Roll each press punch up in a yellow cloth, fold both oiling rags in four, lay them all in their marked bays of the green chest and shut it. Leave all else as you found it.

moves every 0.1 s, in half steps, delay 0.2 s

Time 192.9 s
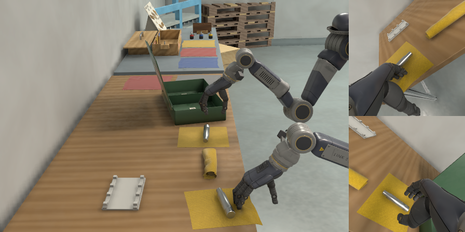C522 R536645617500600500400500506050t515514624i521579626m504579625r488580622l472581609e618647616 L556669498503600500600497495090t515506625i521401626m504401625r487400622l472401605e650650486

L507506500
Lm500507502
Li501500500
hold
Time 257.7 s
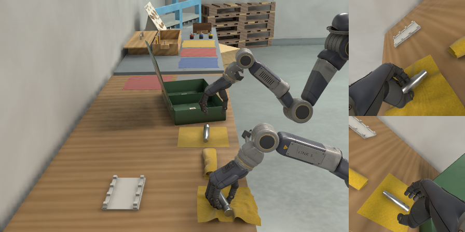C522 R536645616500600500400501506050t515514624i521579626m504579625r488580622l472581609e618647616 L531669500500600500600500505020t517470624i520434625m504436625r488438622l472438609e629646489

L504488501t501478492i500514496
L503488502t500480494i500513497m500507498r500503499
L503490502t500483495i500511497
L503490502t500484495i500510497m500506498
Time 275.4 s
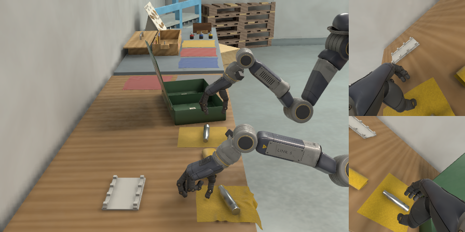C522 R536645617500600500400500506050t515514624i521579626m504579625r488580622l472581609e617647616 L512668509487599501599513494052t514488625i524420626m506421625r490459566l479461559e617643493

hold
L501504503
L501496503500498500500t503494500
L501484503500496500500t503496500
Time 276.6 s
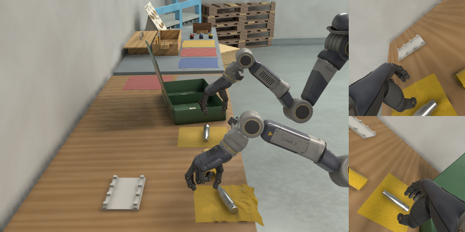C522 R536645617500600500400500506050t515514624i521579626m504579625r488580622l472581609e618647616 L521659506493600500599507509050t515486624i524420626m506421625r490459566l479461559e620643491

L539496485500488493500
L533496486500490493500
L528496490501494496500
L523498494499494497500
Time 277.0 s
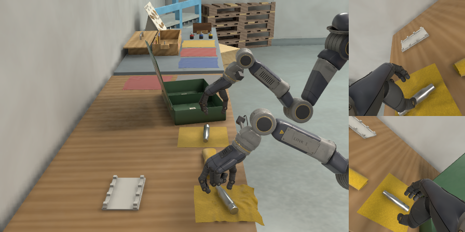C522 R536645617500600500400500506050t515514624i521579626m504579625r488580622l472581609e618647616 L530659502498600500598502518051t515486624i524420626m506421625r490459566l479461559e624645491

L517498497499496497500
L511498498499498497500
hold
hold
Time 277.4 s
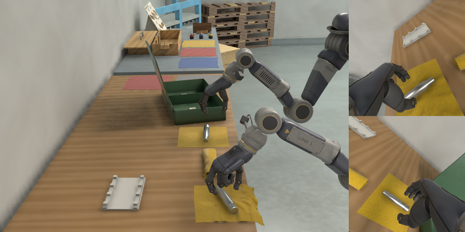C522 R536645617500600500400500506050t515514624i521579626m504579625r488580622l472581609e618647616 L533659501500600500598500520051t515486624i524420626m506421625r490459566l479461559e625646491

hold
L503502502500498500500
L503504502
L504508505500496500500
L505512503500494500500
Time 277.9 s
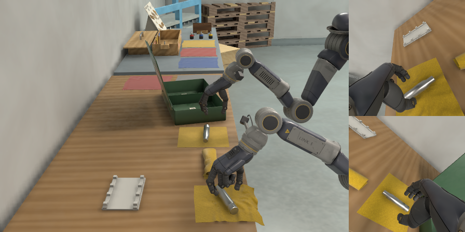C522 R536645617500600500400500506050t515514624i521579626m504579625r488580622l472581609e618647616 L533660501500600500598500522051t515486624i524420626m506421625r490459566l479461559e626647491

L507516504500492500500
L507518504500492500500
L505518503499494502500
L504518501
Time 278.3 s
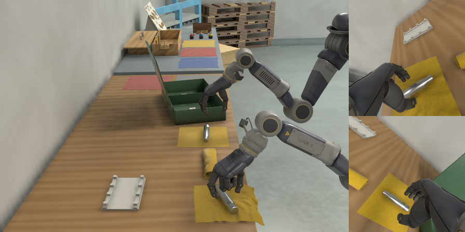C522 R536645617500600500400500506050t515514624i521579626m504579625r488580622l472581609e618647616 L534663501500600500596500527051t515486624i524420626m506421625r490459566l479461559e627648493

L503516499
L502514501
L503512502e502500497
L502510501
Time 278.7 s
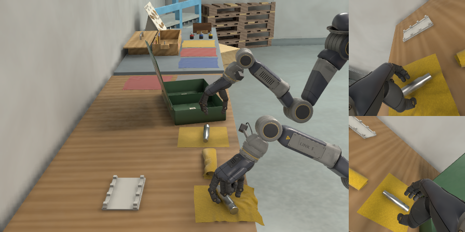C522 R536645617500600500400500506050t515514624i521579626m504579625r488580622l472581609e618647616 L534667501500600500596500528051t515486624i524420626m506421625r490459566l479461559e629650495

L502506501
L502504501
hold
hold
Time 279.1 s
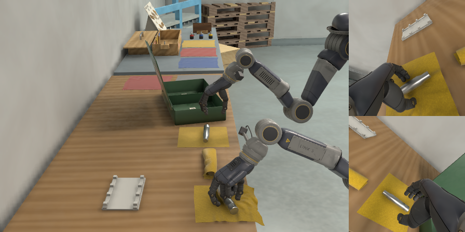C522 R536645617500600500400500506050t515514624i521579626m504579625r488580622l472581609e618647616 L534669502500600500596500528051t515486624i524420626m506421625r490459566l479461559e630650495

hold
Lt500495500i500505500m500505500
hold
Lt500495500i500505500m500505500
Lt500496500i500506500m500505500
Lt500496500i500506500m500505500
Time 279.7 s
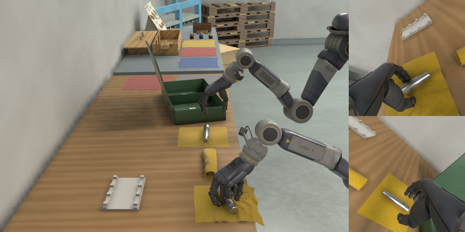C522 R536645617500600500400500506050t515514624i521579626m504579625r488580622l472581609e618647616 L534669501500600500596500528042t515482624i523425626m506425625r490459566l479461559e630650495

Lt500496500i500506500m500505500
Lt500496500i500506500m500505500
Lt500496500i500506500m500505500
Lt500496500i500501500m500500499
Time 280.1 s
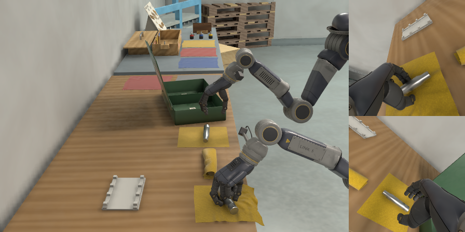C522 R536645617500600500400500506050t515514624i521579626m504579625r488580622l472581609e618647616 L534669501500600500596500528031t515477624i524432626m506431626r490459566l479461559e630650495

Lt500496500m500498500
Lt500496500m500498500
Lt500496499i500505499m500502500
Lt501483495i499512497m500510497r500500498l500500498
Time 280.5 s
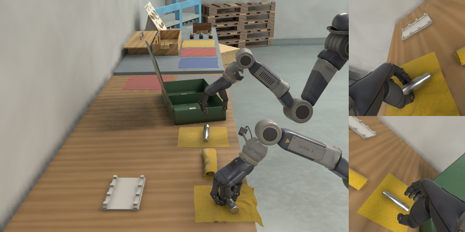C522 R536645617500600500400500506050t515514624i521579626m504579625r488580622l472581609e618647616 L534669501500600500596500528026t515473625i524433626m506432625r490459566l479461559e630650495

Lt502472489i498517494m499515494r500500497
Lt503468487i497519494m499516494r500500497l501500497
Lt504468487i497518494m499515494r500500497
Lr500500497l501499498
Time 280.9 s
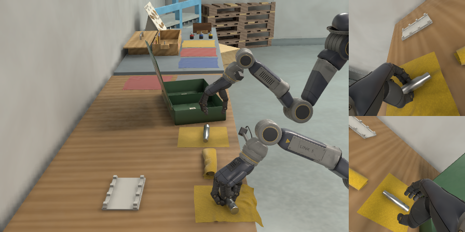C522 R536645617500600500400500506050t515514624i521579626m504579625r488580622l472581609e618647616 L534669501500600500596500528020t515471624i524436625m506435624r490460564l479461557e630650495

Lt504467486i497519493m500516493r500500497l500500498
Lr500500497l500500498
L503496502
L503492502i498520493r500499497l500499498
